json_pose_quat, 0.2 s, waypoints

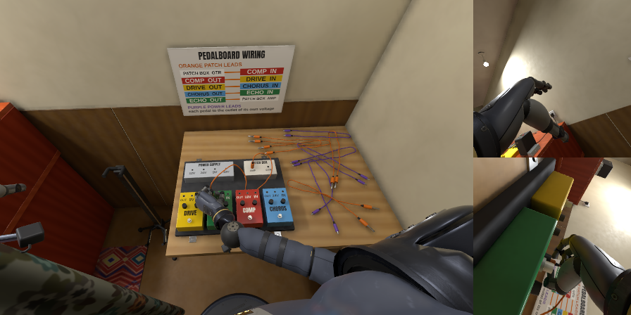R 518 -102 77, 81 -47 -36, 52 86 3, 11, tips 17 27 107, 18 63 108, 7 44 64, -10 43 56, -22 42 51. L 521 285 436, 87 0 -50, -50 0 -87, 96, tips 15 12 123, 21 -106 124, 4 -106 125, -13 -107 122, -28 -104 102. Base. Head -23 51. Camera 121 -30 748, 58 -25 -77, -40 -92 0
{"right": {"position": [0.518, -0.102, 0.077], "rotation": [0.550, 0.229, 0.791, -0.140], "gripper": 0.011, "thumb": [0.017, 0.027, 0.107], "index": [0.018, 0.063, 0.108], "middle": [0.007, 0.044, 0.064], "ring": [-0.010, 0.043, 0.056], "little": [-0.022, 0.042, 0.051]}, "left": {"position": [0.521, 0.285, 0.436], "rotation": [0.353, -0.612, 0.612, -0.355], "gripper": 0.096, "thumb": [0.015, 0.012, 0.123], "index": [0.021, -0.106, 0.124], "middle": [0.004, -0.106, 0.125], "ring": [-0.013, -0.107, 0.122], "little": [-0.028, -0.104, 0.102]}, "base": [0.000, 0.000, 0.000], "head": [-0.406, 0.885]}

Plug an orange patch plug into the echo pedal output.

{"right": {"position": [0.501, -0.093, 0.089], "gripper": 0.032, "thumb": [0.016, 0.015, 0.109], "index": [0.015, 0.081, 0.110], "middle": [0.007, 0.042, 0.072], "ring": [-0.010, 0.041, 0.063], "little": [-0.022, 0.040, 0.055]}}
